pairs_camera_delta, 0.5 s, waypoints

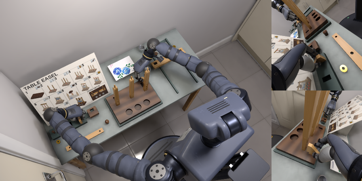R 44 -72 1457, 15 65 75, -86 45 -22, 7, tips 15 36 124, 24 57 125, 7 57 125, -10 42 56, -22 41 51. L -325 162 1402, -1 39 92, -87 45 -20, 7, tips 15 -36 124, 24 -57 126, 6 -58 125, -10 -40 61, -21 -40 55. Base. Camera 1405, 1 -39 -92

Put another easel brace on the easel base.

R: position x=-9 y=+19 z=+13 rotation rx=+0.6 ry=+0.4 rz=-0.1 grip=-7 thumb thumb_x=+2 thumb_y=+21 thumb_z=-8 index index_x=-1 index_y=-9 index_z=-3 middle middle_x=-1 middle_y=-12 middle_z=-6 ring ring_x=+0 ring_y=+0 ring_z=+0 little little_x=+0 little_y=+0 little_z=+0 | L: position x=+0 y=+0 z=-1 grip=-7 thumb thumb_x=+2 thumb_y=-20 thumb_z=-7 index index_x=-2 index_y=+12 index_z=-4 middle middle_x=+0 middle_y=+9 middle_z=-5 ring ring_x=+0 ring_y=+0 ring_z=-3 little little_x=+0 little_y=-1 little_z=-3 | base forward=+0 left=+0 turn_left=+0.0
